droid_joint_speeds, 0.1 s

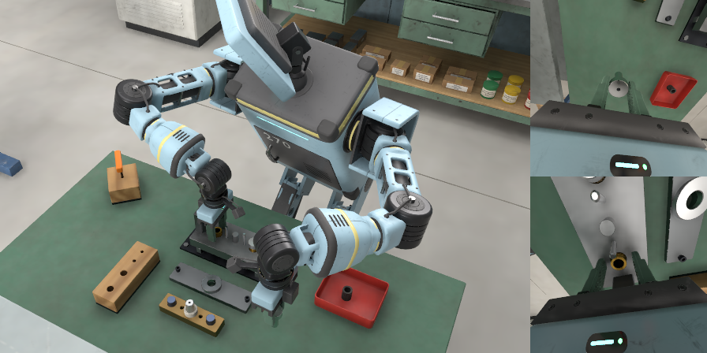R joints 130 19 -107 113 96 -74 -9, 410 -41 71, 0 -1 -100, 99 17 0, 46. L joints 131 38 -89 70 -83 102 -49, 607 295 225, 0 0 -100, -99 -14 0, 31. Torso joints 394. Base. Camera 1128 655 1212, -58 -43 -69, -60 80 0

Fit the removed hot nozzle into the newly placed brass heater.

[0.22, 0.07, 0.27, -0.01, 0.33, -0.26, -0.10, 0.58, 0.00, -0.06, 0.09, 0.67, 0.13, -0.01, 0.75, 0.76, 0.000, 0.000, 0.000, 0.00]
